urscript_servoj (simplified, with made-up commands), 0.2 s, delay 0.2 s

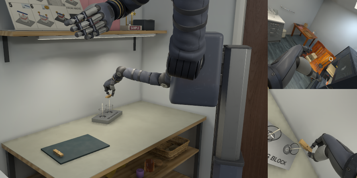R joints 29 44 -7 65 21 -54 -4, 607 -619 147, -1 -41 -91, 98 -17 7, 4, tips 15 33 125, 16 59 125, 7 45 63, -10 42 56, -22 42 51. L joints 9 139 23 138 -96 110 14, 365 414 614, 78 50 -39, 55 -83 3, 96, tips 15 12 123, 21 -106 124, 4 -106 125, -13 -107 122, -28 -104 102. Torso joints 821. Base. Camera 23 1093 609, 23 -95 -23, -97 -24 1
right: servoj([0.5115, 0.7752, -0.1188, 1.1378, 0.3646, -0.9510, -0.0750])
right: rq_move(245)
right: set_thumb([0.015, 0.033, 0.125])
right: set_index([0.016, 0.059, 0.125])
right: set_middle([0.007, 0.045, 0.063])
right: set_ring([-0.010, 0.042, 0.056])
right: set_little([-0.022, 0.042, 0.051])
left: servoj([0.1513, 2.4230, 0.4069, 2.4144, -1.6764, 1.9115, 0.2431])
left: rq_move(0)
left: set_thumb([0.015, 0.012, 0.123])
left: set_index([0.021, -0.106, 0.124])
left: set_middle([0.004, -0.106, 0.125])
left: set_ring([-0.013, -0.107, 0.122])
left: set_little([-0.028, -0.104, 0.102])
set_torso([0.821])
set_base([0.000, 0.000, 0.0000])

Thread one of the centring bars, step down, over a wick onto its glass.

right: servoj([0.5108, 0.7688, -0.1316, 1.1196, 0.3619, -0.9471, -0.0875])
right: rq_move(255)
right: set_thumb([0.017, 0.043, 0.122])
right: set_index([0.018, 0.050, 0.122])
right: set_little([-0.021, 0.041, 0.051])
set_base([0.000, 0.000, 0.0002])
